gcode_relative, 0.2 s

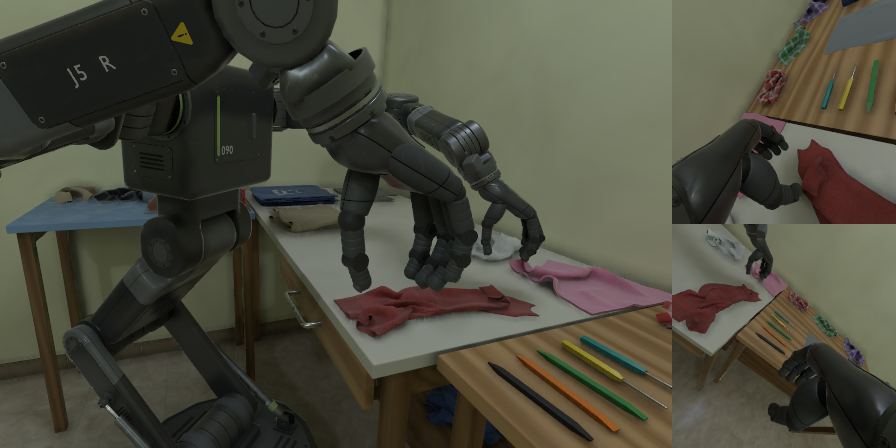R 489 -357 1013, 0 0 -100, 70 71 0, 40, tips 15 20 124, 21 74 125, 4 74 126, -13 75 122, -28 77 109. L 615 101 908, -1 0 -100, -100 -5 1, 50, tips 15 -14 125, 21 -79 126, 4 -79 125, -13 -80 122, -27 -82 110. Base. Camera 553 -667 1139, -34 90 -26, 93 36 4

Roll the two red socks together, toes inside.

T1 G91 G1 X0.0 Y0.0 Z0.0 A0.0 B0.0 C0.0 S39.7
T2 G91 G1 X6.4 Y2.1 Z-1.9 A0.2 B-0.2 C2.1 S49.9
